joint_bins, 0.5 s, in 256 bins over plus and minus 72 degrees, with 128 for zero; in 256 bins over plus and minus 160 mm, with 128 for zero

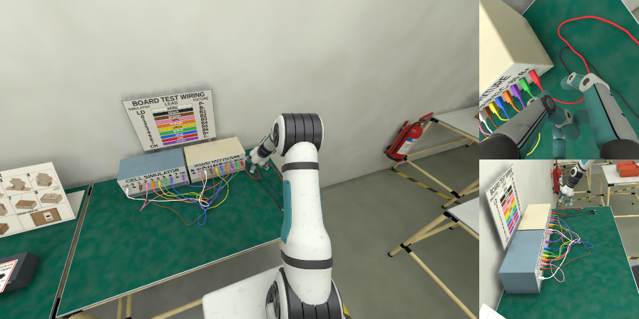R joints 19 45 92 40 19 127, 737 -170 979, 50 5 -86, -87 3 -50, 39, tips 0 28 100, 17 -6 147, 16 22 109, -16 22 108, -18 -6 146. Torso joints 780. Base. Camera 22 163 1731, 69 -24 -68, -32 -95 0

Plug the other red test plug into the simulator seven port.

127 128 129 127 127 129 64 128 128 128 128 128 128 128 128 128 128 128 128 128 128 128 128 129 87 128
